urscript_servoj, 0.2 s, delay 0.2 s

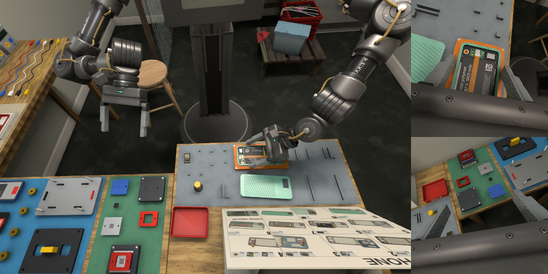R joints 41 44 -59 134 39 -104 -144, 542 -292 206, 74 -19 -64, -24 -97 1, 110. L joints 83 29 -121 81 -17 26 -120, 563 95 33, -4 -71 -70, -100 5 0, 81. Torso joints 753. Camera 874 -42 675, -52 -3 -85, 5 100 -6
servoj([0.7097, 0.7643, -1.0243, 2.3396, 0.6831, -1.8221, -2.5172]) # right
rq_move(1) # right
servoj([1.4412, 0.4997, -2.1202, 1.4139, -0.2885, 0.4493, -2.1007]) # left
rq_move(68) # left
set_torso([0.753])

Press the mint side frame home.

servoj([1.4508, 0.5056, -2.1184, 1.4246, -0.2938, 0.4486, -2.0969]) # left
